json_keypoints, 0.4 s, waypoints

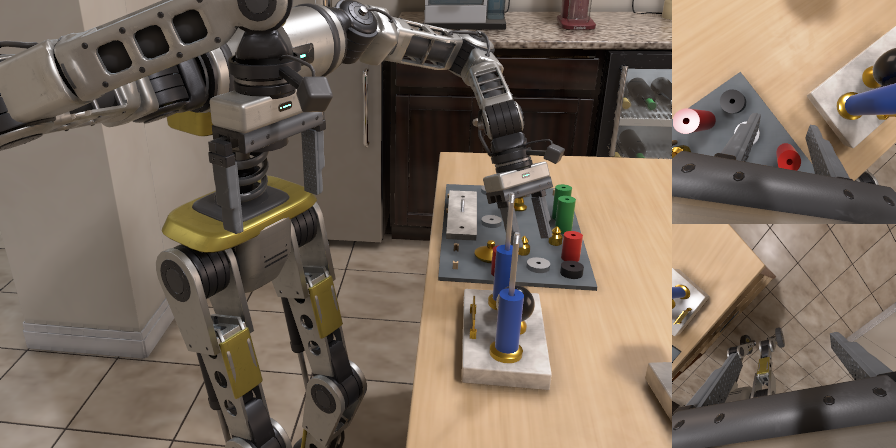R 393 -320 366, 0 0 -100, 0 -100 0, 110. L 431 252 100, 42 -15 -90, -34 -94 0, 58. Camera 886 -789 668, -59 68 -44, 76 65 -3
{"right": {"points": [393.5, -320.5, 486.3, 393.5, -255.4, 366.3, 393.4, -385.4, 366.2]}, "left": {"points": [381.4, 269.5, 207.2, 418.2, 215.3, 99.5, 444.3, 288.6, 99.5]}}

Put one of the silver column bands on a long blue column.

{"right": {"points": [393.5, -320.2, 486.4, 393.5, -255.1, 366.4, 393.5, -385.1, 366.3]}, "left": {"points": [376.5, 324.4, 167.0, 414.7, 269.9, 59.8, 440.9, 343.1, 60.1]}}
